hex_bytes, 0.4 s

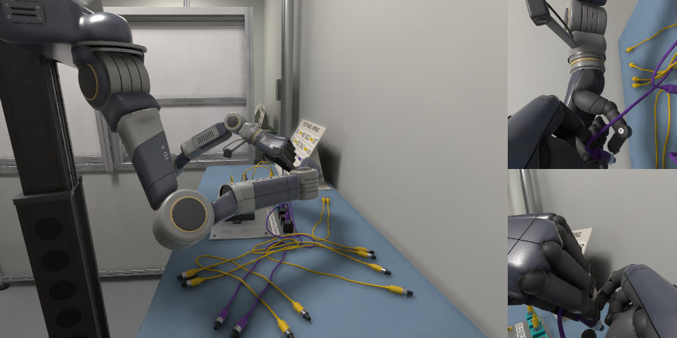R 126 257 856, -29 54 79, 70 -45 56, 12, tips 17 28 106, 17 65 108, 7 43 69, -10 41 60, -22 39 55. L 115 234 846, 66 74 12, -42 23 88, 2, tips 16 -34 124, 16 -56 125, 7 -45 63, -10 -43 56, -22 -42 51. Base. Camera 405, 0 26 96, 100 1 0

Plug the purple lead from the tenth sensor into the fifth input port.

71A8106B28097E080AEA880181A7FA8037EC7FA7F38028248017F58318068008378018067FD800800800FFF800800800800800800800800800800800800800800800800800800
